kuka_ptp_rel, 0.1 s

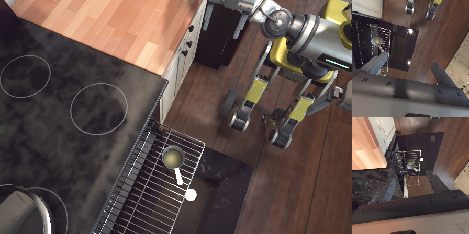R joints 49 107 11 118 -54 115 -155, 227 -376 495, 36 3 -93, -15 99 -3, 78. L joints 148 -16 -129 36 -16 111 -135, 400 -54 557, 0 0 -100, 0 100 0, 110. Torso joints 257. Camera 701 -340 1019, -33 -9 -94, -40 92 5

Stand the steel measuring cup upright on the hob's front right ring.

R: PTP_REL {A1 8.24, A2 -1.15, A3 -8.38, A4 1.69, A5 -0.98, A6 -0.97, A7 -1.28}
R: GRIP(72.0)
L: PTP_REL {A1 0.04, A2 -0.01, A3 0.02, A4 0.05, A5 0.01, A6 -0.02, A7 0.03}
